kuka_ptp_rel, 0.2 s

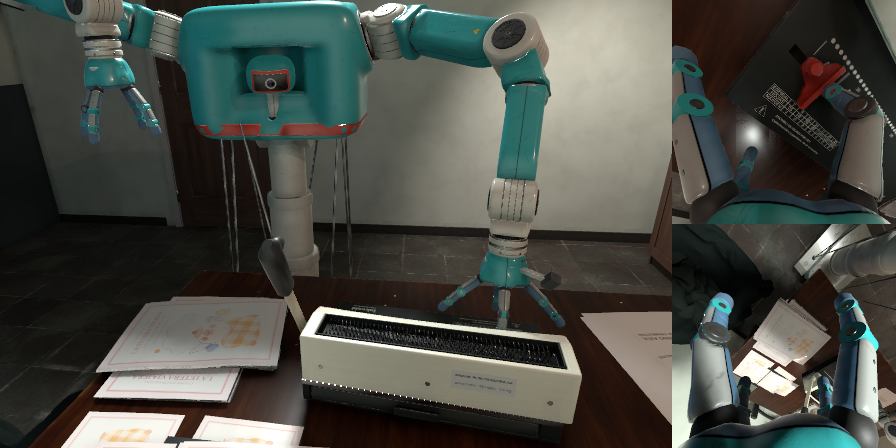R joints 101 64 -91 118 105 -76 -19, 390 -201 1127, 0 0 -100, 0 100 0, 126, tips 0 -73 123, 72 0 123, 0 72 123, -72 0 123. L joints 65 64 -115 73 -72 31 7, 448 492 807, 10 -2 -99, 99 -11 10, 101, tips 0 57 123, 96 0 109, 0 -58 123, -96 0 109. Torso joints 559. Camera 1138 339 1252, -92 -17 -36, -17 98 -3

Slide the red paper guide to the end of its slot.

L: PTP_REL {A1 -1.45, A2 0.29, A3 1.71, A4 -2.30, A5 2.00, A6 0.97, A7 -3.72}
L: GRIP(101.6)
